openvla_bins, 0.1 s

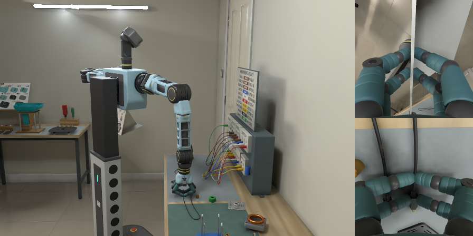R 32 398 1599, -1 96 27, -100 0 -4, 0, tips 19 -6 108, 19 8 108, -19 11 108, -19 -12 108. L -459 -165 2464, -21 98 5, 77 13 62, 0, tips 19 4 129, 19 -8 129, -19 -9 130, -19 3 129. Base. Camera 713, 1 -98 -21

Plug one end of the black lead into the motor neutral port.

127 123 126 128 128 128 0 128 128 128 128 128 128 128 128 128 128 128 128 128 128 128 128 128 128 0 128 128 128 128 128 128 128 128 128 128 128 128 128 128 128
